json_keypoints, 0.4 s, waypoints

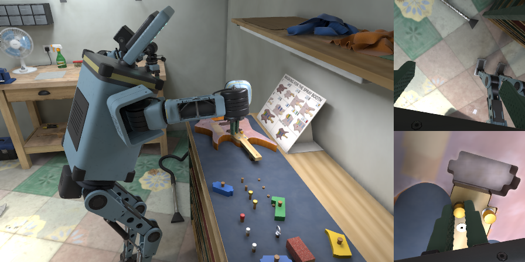R 536 -184 75, 1 0 -100, 97 23 1, 15. L 374 415 191, 1 0 -100, -2 -100 0, 110. Base. Camera -233 -1136 711, 45 77 -46, 86 -51 -2
{"right": {"points": [535.1, -183.5, 194.6, 519.0, -187.8, 74.5, 553.1, -179.8, 74.7]}, "left": {"points": [373.0, 415.0, 310.6, 373.2, 350.0, 190.6, 375.4, 480.0, 190.6]}, "base": [0.0, 0.0, 0.000]}

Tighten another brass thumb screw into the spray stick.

{"right": {"points": [534.5, -184.5, 194.6, 523.8, -174.5, 74.4, 547.4, -194.8, 74.7]}, "left": {"points": [373.0, 414.9, 310.8, 373.3, 349.9, 190.7, 375.4, 479.9, 190.8]}, "base": [0.1, 0.1, 0.000]}
